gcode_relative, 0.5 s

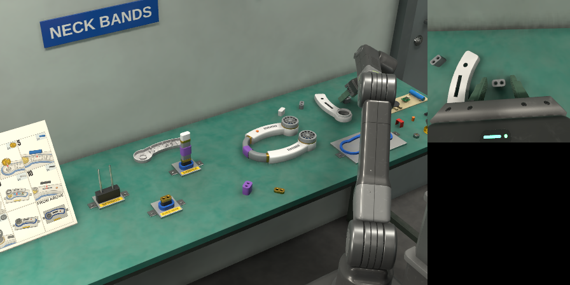R 702 -481 826, 59 6 -80, 9 -100 0, 51. Base. Camera -733 936 1974, 71 -42 -57, -51 -86 0

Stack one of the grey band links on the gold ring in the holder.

G91 G1 X0.5 Y-0.2 Z-4.5 A0.0 B-0.2 C0.0 S11.0
